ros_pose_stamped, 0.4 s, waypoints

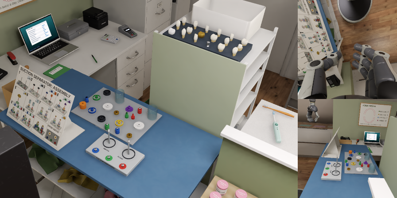R 458 -160 339, 0 0 -100, 14 99 0, 34, tips 0 -30 176, 30 27 178, 0 27 178, -30 27 178. Base. Camera -895 189 1274, 51 -59 -63, -73 -68 4
pose: {position: {x: 0.4576, y: -0.1604, z: 0.3391}, orientation: {x: -0.068, y: -0.998, z: 0.001, w: 0.001}}
gripper: {position: 0.0337}
thumb: {thumb_x: 0.0000, thumb_y: -0.0295, thumb_z: 0.1755}
index: {index_x: 0.0303, index_y: 0.0274, index_z: 0.1782}
middle: {middle_x: 0.0000, middle_y: 0.0274, middle_z: 0.1782}
ring: {ring_x: -0.0303, ring_y: 0.0274, ring_z: 0.1782}
base: {forward: 0.0000, left: 0.0000, turn_left: 0.000}

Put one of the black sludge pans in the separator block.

pose: {position: {x: 0.4571, y: -0.1608, z: 0.3393}, orientation: {x: -0.068, y: -0.998, z: 0.001, w: 0.001}}
gripper: {position: 0.0339}
thumb: {thumb_x: 0.0000, thumb_y: -0.0295, thumb_z: 0.1756}
index: {index_x: 0.0303, index_y: 0.0279, index_z: 0.1781}
middle: {middle_x: 0.0000, middle_y: 0.0279, middle_z: 0.1781}
ring: {ring_x: -0.0303, ring_y: 0.0279, ring_z: 0.1781}
base: {forward: 0.0137, left: -0.0016, turn_left: -0.237}
